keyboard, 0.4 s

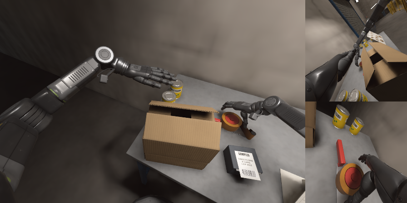R 452 634 461, 0 100 0, -50 0 87, 96, tips 15 -26 115, 21 120 115, 4 121 116, -13 121 112, -29 117 92. L -3 397 429, 43 90 -5, -90 43 10, 29, tips 55 -104 75, 27 -141 100, 4 -154 102, -18 -145 97, -40 -123 85. Base. Head 5 47. Camera 707, 0 73 68, 100 0 0

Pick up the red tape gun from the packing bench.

R> f25 L> index -1 0 0
